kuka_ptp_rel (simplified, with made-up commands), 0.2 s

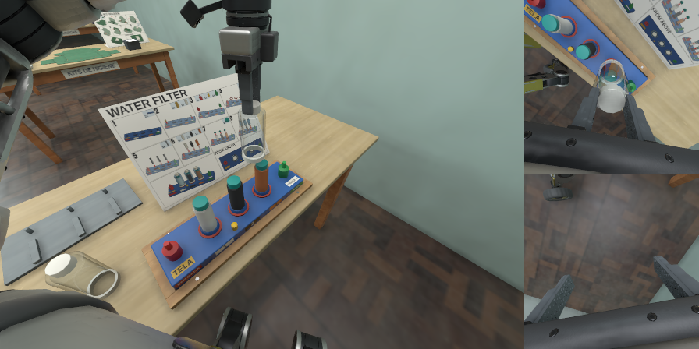R joints 139 90 -120 112 -83 107 -72, 330 -431 229, 1 0 -100, 100 9 1, 110. L joints 114 32 -92 88 -70 101 146, 455 132 304, 0 0 -100, 100 -3 0, 34. Torso joints 350. Base. Head 15 46. Camera 118 20 465, 67 18 -72, 26 -97 0

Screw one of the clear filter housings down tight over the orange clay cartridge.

R: PTP_REL {A1 0.06, A2 -0.16, A3 0.06, A4 -0.15, A5 0.13, A6 0.11, A7 0.00}
L: PTP_REL {A1 0.91, A2 -2.81, A3 -1.69, A4 -1.33, A5 0.96, A6 -1.34, A7 1.33}
L: GRIP(24.4)
SET_torso({t1 -1.3})
